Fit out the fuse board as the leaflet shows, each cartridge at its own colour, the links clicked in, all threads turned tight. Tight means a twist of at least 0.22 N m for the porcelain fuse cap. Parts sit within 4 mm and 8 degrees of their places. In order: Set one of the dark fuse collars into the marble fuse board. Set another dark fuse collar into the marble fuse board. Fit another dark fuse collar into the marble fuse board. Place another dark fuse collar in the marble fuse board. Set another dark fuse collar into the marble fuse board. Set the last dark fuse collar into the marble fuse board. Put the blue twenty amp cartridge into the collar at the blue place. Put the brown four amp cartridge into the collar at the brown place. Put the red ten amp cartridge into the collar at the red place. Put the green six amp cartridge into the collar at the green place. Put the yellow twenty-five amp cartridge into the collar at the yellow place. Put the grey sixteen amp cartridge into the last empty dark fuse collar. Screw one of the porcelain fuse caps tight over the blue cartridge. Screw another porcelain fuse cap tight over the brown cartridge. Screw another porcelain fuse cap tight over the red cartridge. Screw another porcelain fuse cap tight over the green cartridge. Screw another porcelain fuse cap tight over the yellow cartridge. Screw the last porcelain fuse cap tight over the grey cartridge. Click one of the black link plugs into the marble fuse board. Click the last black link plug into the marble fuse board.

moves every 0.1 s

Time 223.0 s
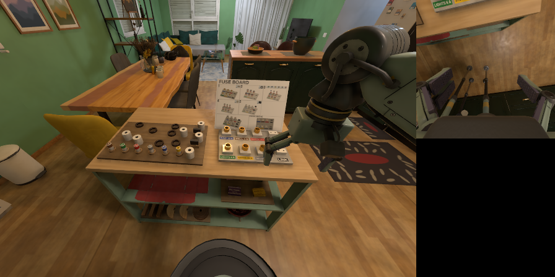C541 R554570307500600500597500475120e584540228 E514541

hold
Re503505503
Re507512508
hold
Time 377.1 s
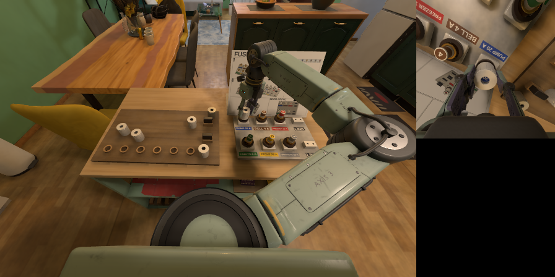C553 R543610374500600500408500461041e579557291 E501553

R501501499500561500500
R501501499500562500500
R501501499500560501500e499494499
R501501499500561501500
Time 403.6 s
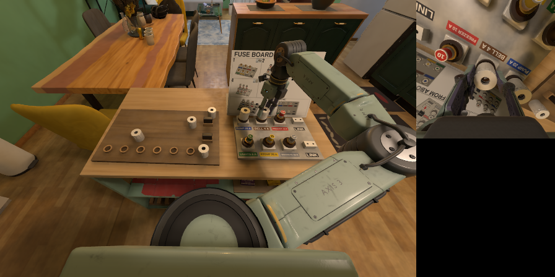C553 R565609373500600500407500462041e582557285 E501553

R500500501500561500500
R500500501500561500500
R501500501500562500500
R501500501500560500500
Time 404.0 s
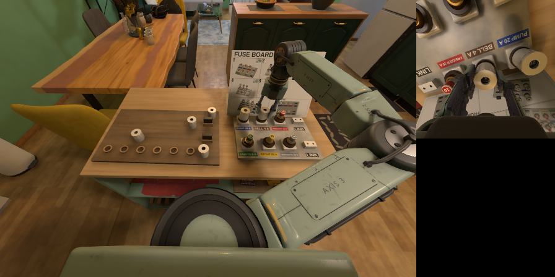C553 R565609373500600500411500546041e581553284 E501553

R501500500500561500500
R501500500500561500500
R501500500500561500500e498493499
R501500500500562500500
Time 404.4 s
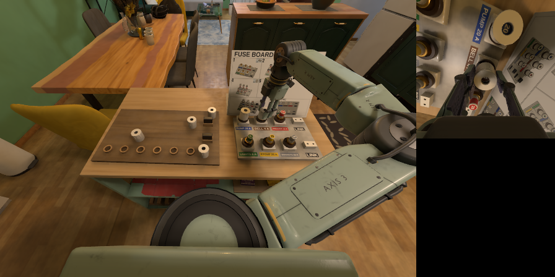C553 R565609373500600500478500598041e580549284 E501553

R501500500500561500500
R501500500500561500500
R501500500500558500500
R500500500500538500500
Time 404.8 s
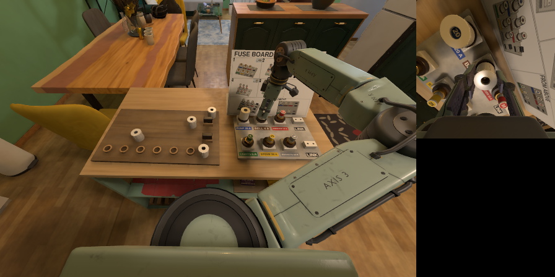C553 R565609373500600500559500581041e579545284 E501553

hold
hold
R500500500500500500500
R500500500500499500510
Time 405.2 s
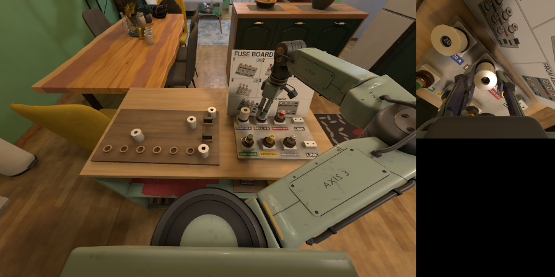C553 R565609373500600500569500573041e578544284 E501553

R500500500500495500509
R500500500500486500500
R500500500500468500500
R500500500500450500500
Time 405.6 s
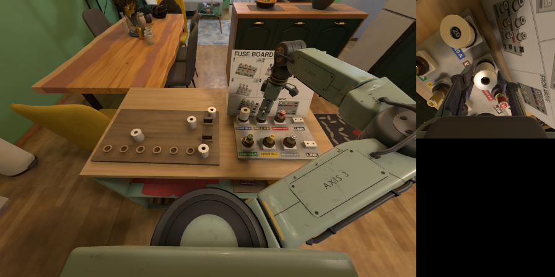C553 R565609373500600500551500586050e579545284 E501553

R500500500500442500500
R500500500500440500500
R500500500500439500500
R501500500500439500500
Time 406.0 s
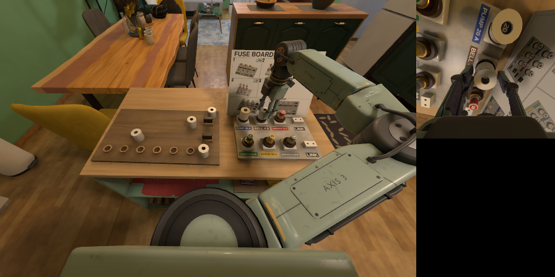C553 R565609373500600500459500591050e580549284 E501553

R500500500500440500500
R500500500500440500500
R499500500500439500500
R500500500500440500500
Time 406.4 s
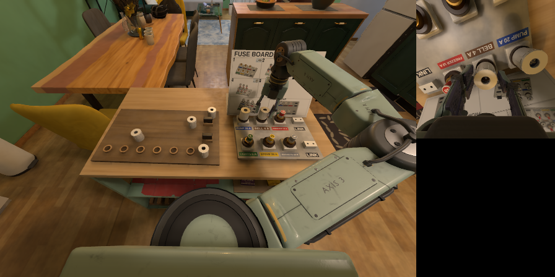C553 R566609373500600500407500538050e581553284 E501553

R500500500500440500500
R500500500500439500500
R500500500500439500500
R500500500500439500500
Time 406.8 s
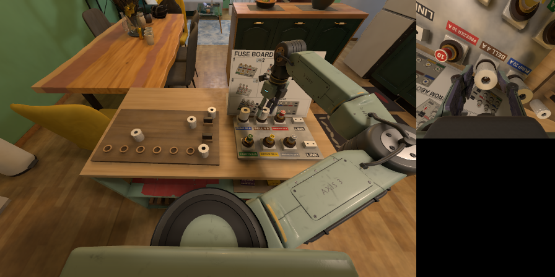C553 R566609373500600500411500454050e582556285 E501553

R500500500500440500500
R500500500500440500500
R500500500500439500500
R500500500500440500500
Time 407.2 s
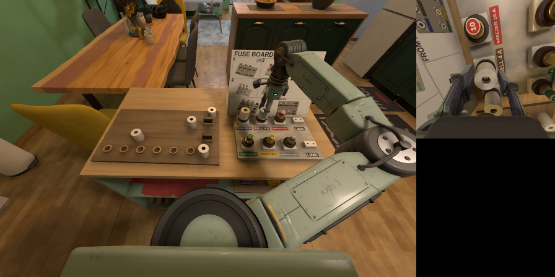C553 R566609373500600500476500403050e582559285 E501553

R500500500500438500500
R500500500500440500500
R500500500500439500500
R500500500500443500500
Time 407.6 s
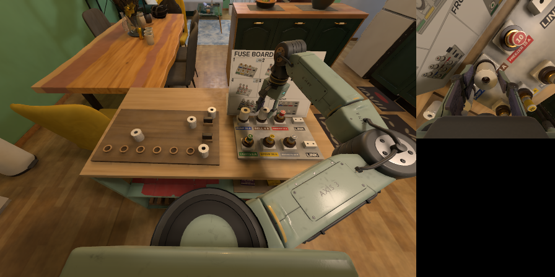C553 R566609373500600500568500426050e582561285 E501553

R500501500500463500500
R500501500500486500500
hold
hold
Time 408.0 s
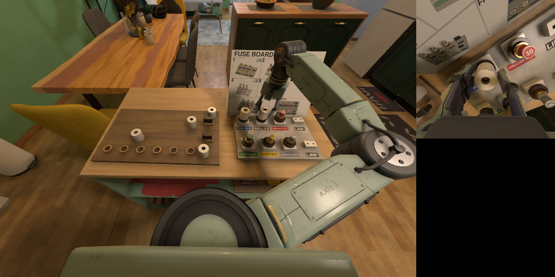C553 R566609373500600500582500443050e582562285 E501553

R500499500500506500486
R500500500500514500500e500502501
R500500500500532500500
R500501500500549500500
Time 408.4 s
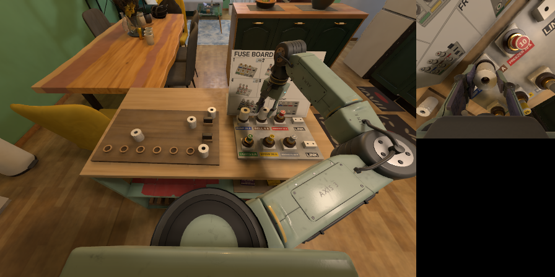C553 R566609373500600500560500420042e582562285 E501553

R500501500500558500500
R500501500500560500500
R499501500500561500494
R499501500500561500500
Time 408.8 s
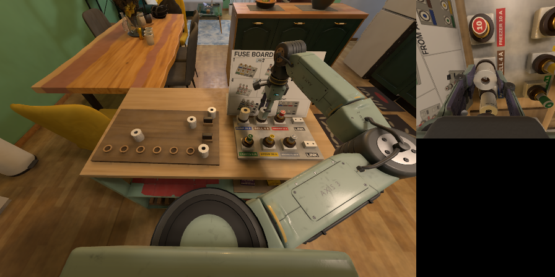C553 R566609373500600500478500403041e582560285 E501553

R500501501500560500500
R500501501500560500500
R500501501500560500500
R500501501500561500500e499497501
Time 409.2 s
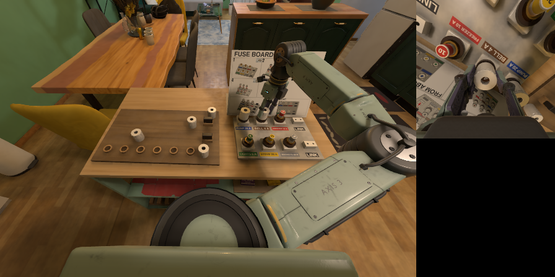C553 R566609373500600500412500453041e582557285 E501553

R500501501500560500500
R500501501500562500500
R500501501500562500500
R501501501500560500500
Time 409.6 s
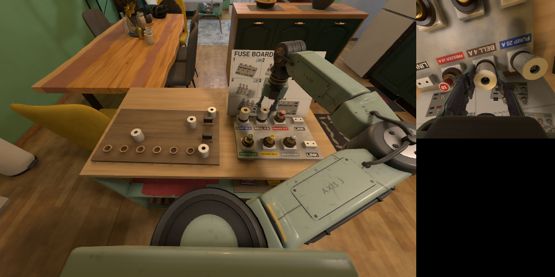C553 R565609373500600500407500536041e581555284 E501553

R501501501500560500500
R501501501500562500500
R501501500500561500500
R501500500500560500500
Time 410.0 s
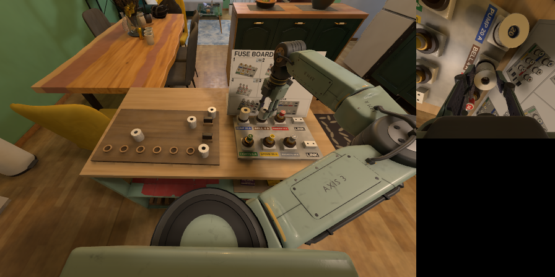C553 R565609373500600500467500594041e581551284 E501553

R501500500500561500500
R501500500500562500500
R501500500500561500500e498491499
R501500500500556500500
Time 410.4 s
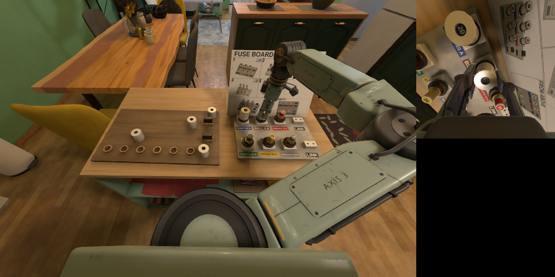C553 R565610373500600500551500586041e579547284 E501553

R501500500500537500500
hold
hold
hold
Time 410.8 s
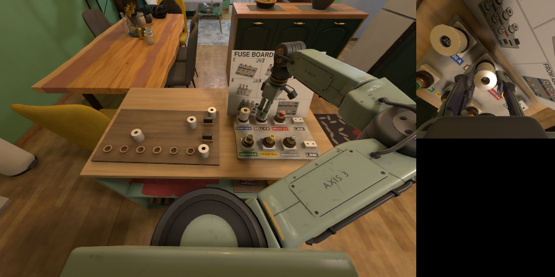C553 R565610373500600500568500573041e579545284 E501553

R500500499500495500510
R500500499500486500509
R500500500500467500500
R500500501500450500500
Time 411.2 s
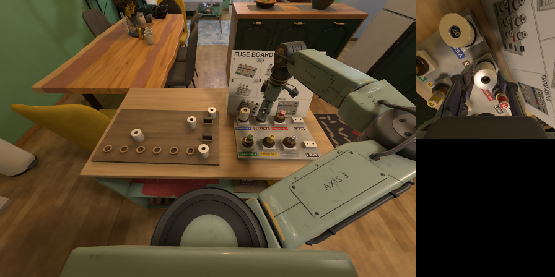C553 R566610373500600500542500591050e579546283 E501553

R500501500500441500500
R499500500500440500500
R500500500500440499500
R500500500500440500500
